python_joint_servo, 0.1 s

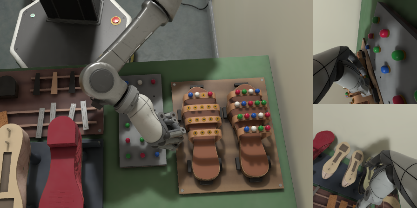R joints 87 30 -58 91 -125 95 -108, 630 56 302, 0 0 -100, 100 0 0, 104, tips 9 -10 133, 25 112 135, 7 113 135, -11 113 131. L joints 24 42 -41 90 -11 -97 41, 600 504 18, -27 72 -64, -92 -39 -3, 0, tips 18 -39 122, 19 -62 124, 7 -47 74, -11 -44 66. Torso joints 745. Base. Camera 862 483 839, -37 -5 -93, -8 100 -2
right.servo_j([1.526, 0.521, -1.008, 1.587, -2.179, 1.659, -1.887])
right.gripper.move(0.104)
right.move_thumb(0.009, -0.010, 0.133)
right.move_index(0.025, 0.112, 0.135)
right.move_middle(0.007, 0.113, 0.135)
right.move_ring(-0.011, 0.113, 0.131)
left.servo_j([0.417, 0.742, -0.708, 1.570, -0.192, -1.702, 0.718])
left.gripper.move(0.000)
left.move_thumb(0.018, -0.039, 0.122)
left.move_index(0.019, -0.062, 0.124)
left.move_middle(0.007, -0.047, 0.074)
left.move_ring(-0.011, -0.044, 0.066)
torso.move(0.745)
base.move(0.000, 0.000, 0.000)

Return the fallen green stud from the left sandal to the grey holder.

right.servo_j([1.524, 0.520, -1.010, 1.587, -2.181, 1.658, -1.886])
left.servo_j([0.434, 0.743, -0.719, 1.586, -0.180, -1.729, 0.717])
left.move_thumb(0.019, -0.043, 0.121)
left.move_index(0.020, -0.058, 0.122)
torso.move(0.747)
base.move(0.000, 0.000, -0.001)
